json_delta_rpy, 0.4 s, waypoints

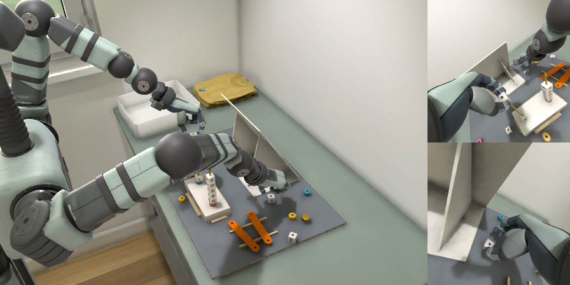R 643 -91 813, 10 29 -95, 95 -32 0, 33, tips 13 17 105, 20 63 106, 5 62 105, -9 34 56. L 478 54 975, 0 -30 -95, -100 1 0, 16, tips 12 -24 105, 20 -53 105, 5 -53 105, -9 -35 51. Base. Camera 187 -862 1629, 29 76 -58, 91 -40 -7

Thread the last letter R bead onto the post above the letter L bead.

{"right": {"position": {"x": -0.3, "y": -0.5, "z": 0.2}, "grip": 0.42, "thumb": {"thumb_x": 0.2, "thumb_y": 0.0, "thumb_z": 0.0}, "index": {"index_x": 0.0, "index_y": 0.2, "index_z": 0.0}, "middle": {"middle_x": -0.1, "middle_y": -0.3, "middle_z": 0.0}, "ring": {"ring_x": 0.0, "ring_y": 0.0, "ring_z": -1.4}}, "left": {"position": {"x": -0.1, "y": -0.1, "z": -0.1}, "rotation": {"roll": -0.1, "pitch": 0.1, "yaw": 0.7}, "grip": 0.00, "thumb": {"thumb_x": 1.1, "thumb_y": -6.3, "thumb_z": -2.1}, "index": {"index_x": -0.2, "index_y": 3.2, "index_z": -0.8}, "middle": {"middle_x": -0.2, "middle_y": 2.9, "middle_z": -1.3}, "ring": {"ring_x": 0.0, "ring_y": -1.2, "ring_z": -2.2}}, "base": {"forward": -0.1, "left": 0.0, "turn_left": 0.0}}
